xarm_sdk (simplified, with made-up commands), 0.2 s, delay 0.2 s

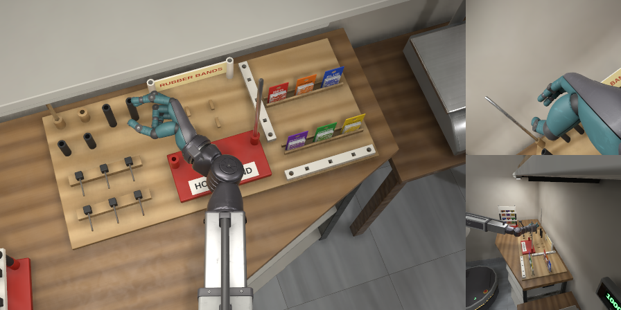R 801 -114 196, 51 86 -6, 86 -50 8, 32, tips 15 25 122, 24 71 123, 7 72 123, -9 31 78, -19 32 71. Camera 230 -79 1324, 33 -15 -93, -39 -92 1
arm.set_servo_cartesian([801.0, -113.5, 196.5, 128.6, -84.1, 110.8])
arm.set_gripper_position(290)
arm.move_thumb(15.3, 24.6, 121.8)
arm.move_index(23.7, 71.1, 123.0)
arm.move_middle(6.6, 71.6, 122.8)
arm.move_ring(-8.7, 31.3, 78.4)
arm.move_little(-18.5, 31.8, 70.8)

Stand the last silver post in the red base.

arm.set_servo_cartesian([868.7, -39.8, 188.7, 137.1, -85.3, 103.2])
arm.set_gripper_position(291)
arm.move_thumb(15.5, 25.0, 122.5)
arm.move_ring(-8.6, 31.0, 78.5)
arm.move_little(-18.1, 32.1, 71.2)
